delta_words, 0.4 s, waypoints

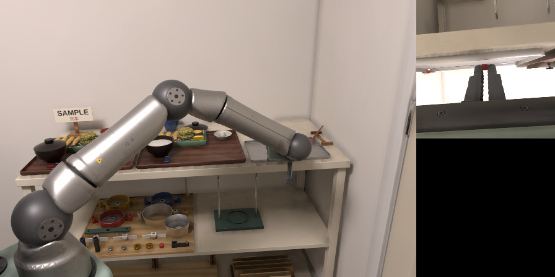R 219 479 1034, -4 50 87, -100 0 -4, 6. Base. Camera 1333, -1 37 93, 100 4 0

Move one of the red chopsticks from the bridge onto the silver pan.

R left 1 down 7 near 1 tipaway 0 open 10 B500500500
